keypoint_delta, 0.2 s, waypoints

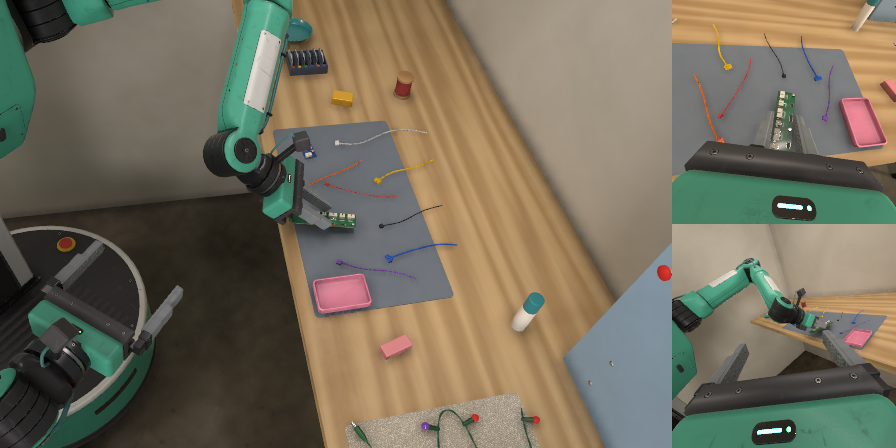R -190 672 415, 42 7 90, 89 14 -43, 110. L 64 833 661, 75 66 0, -1 1 -100, 29. Camera 870, 8 79 61, 99 -10 0

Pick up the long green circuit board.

R500500500 L501500514490499476504500461
